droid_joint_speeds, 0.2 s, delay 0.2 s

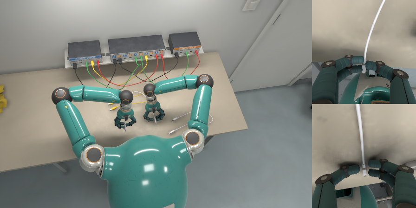R joints 116 56 -94 116 -67 82 -11, 338 -124 3, -43 -13 -90, 3 -99 13, 16, tips 0 -17 129, 12 16 129, -12 16 130. L joints 119 52 -77 128 -67 87 9, 295 67 84, -27 8 -96, -5 -100 -7, 2, tips 0 11 129, 12 -8 129, -12 -9 131. Torso joints 363. Base. Camera -191 109 1347, 42 -17 -89, -19 -98 10

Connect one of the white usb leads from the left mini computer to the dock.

[0.03, 0.05, 0.04, 0.05, 0.03, 0.00, 0.01, 0.94, 0.000, 0.000, 0.000, 0.000, -0.005, 0.000, 0.000, -0.008, 0.000, 0.00, 0.00, 0.00, 0.01, 0.00, 0.00, 0.01, 1.00, 0.000, 0.000, 0.000, 0.000, 0.000, 0.000, 0.000, 0.000, 0.000, 0.000, 0.000, 0.000, 0.00]
